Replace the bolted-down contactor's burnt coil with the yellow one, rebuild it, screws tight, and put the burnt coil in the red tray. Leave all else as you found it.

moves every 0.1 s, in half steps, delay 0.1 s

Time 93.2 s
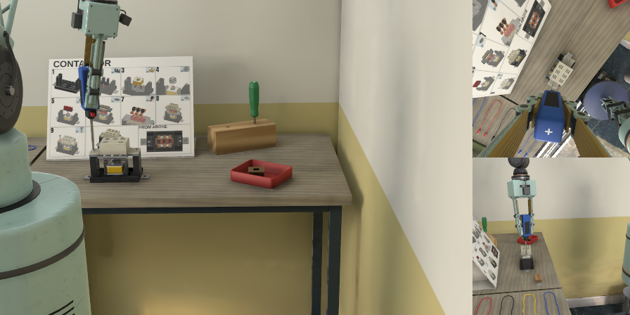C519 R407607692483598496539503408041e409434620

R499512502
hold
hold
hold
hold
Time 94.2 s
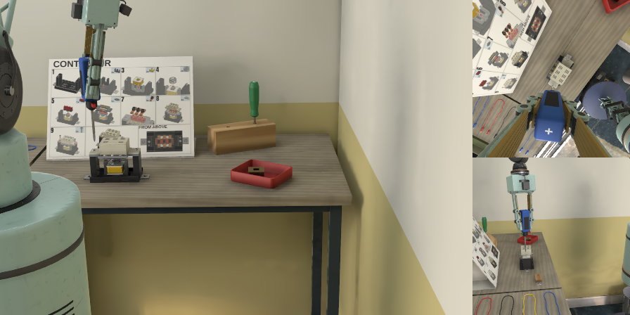C519 R408598693484599496539503408041e409432616

R580494556
R595504563
R598506564
R596504563
R596506563
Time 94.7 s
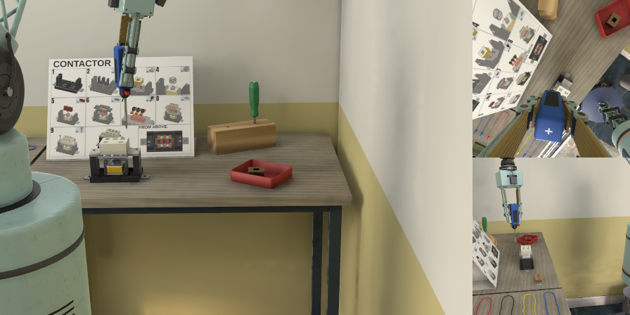C519 R432597710482598494539501408041e423441625

R596506563
R596506563503502497500
R596508563
R596508563
R596510563
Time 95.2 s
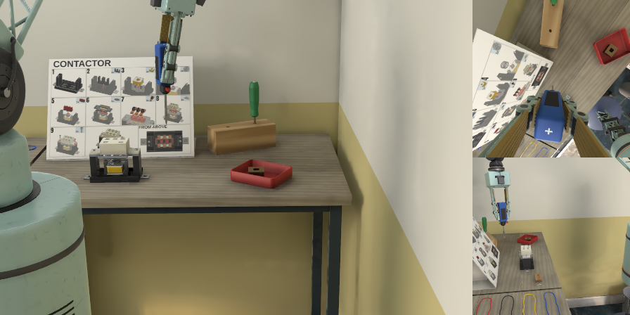C519 R455598724482598494538501408041e434452634

R595510563
R596510563
R595510563
R593510562
R588512558
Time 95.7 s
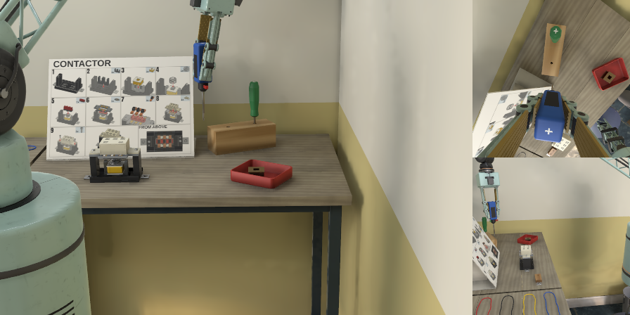C519 R480601741482598494538501408041e448472645

R569508545
R548506532
R527502520
R514500513
hold
